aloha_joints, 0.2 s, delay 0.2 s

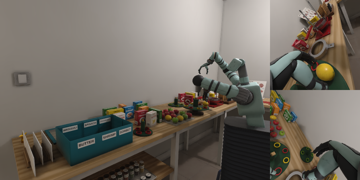R joints 136 80 -68 108 143 -123 103, 452 -199 413, 0 0 -100, 100 0 0, 55, tips 13 5 104, 18 73 105, 3 73 105. L joints 118 35 -83 113 92 -60 68, 400 -125 141, 0 0 -100, -45 89 0, 61, tips 12 -2 104, 18 -76 106, 3 -76 105. Torso joints 155. Base. Camera 103 1594 479, 56 -82 -15, -83 -56 1
[2.066, 0.605, -1.447, 1.981, 1.601, -1.056, 1.181, 0.76, 0.012, -0.002, 0.104, 0.018, -0.076, 0.106, 0.003, -0.076, 0.105, 2.381, 1.402, -1.181, 1.880, 2.501, -2.154, 1.793, 0.69, 0.013, 0.005, 0.104, 0.018, 0.073, 0.105, 0.003, 0.073, 0.105, 0.155, 0.000, 0.000, 0.000]

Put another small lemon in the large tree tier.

[2.053, 0.918, -1.381, 2.085, 1.823, -1.073, 0.937, 0.76, 0.012, -0.003, 0.105, 0.018, -0.076, 0.106, 0.003, -0.076, 0.105, 2.380, 1.402, -1.181, 1.880, 2.501, -2.154, 1.792, 0.70, 0.013, 0.005, 0.104, 0.018, 0.073, 0.105, 0.003, 0.073, 0.105, 0.155, 0.000, 0.000, 0.000]
